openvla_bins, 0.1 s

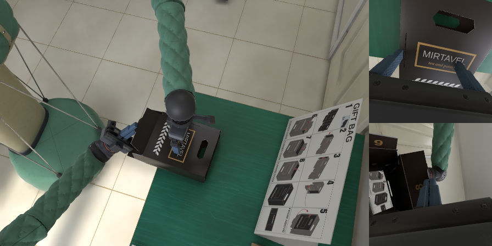R -162 13 1173, 70 -45 -55, -71 -49 -50, 1. L -4 39 1165, 3 42 91, -35 86 -38, 110. Base. Camera 1969, -4 -40 -91

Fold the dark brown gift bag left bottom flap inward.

127 128 129 130 124 130 0 128 128 128 128 128 128 255 128 128 128
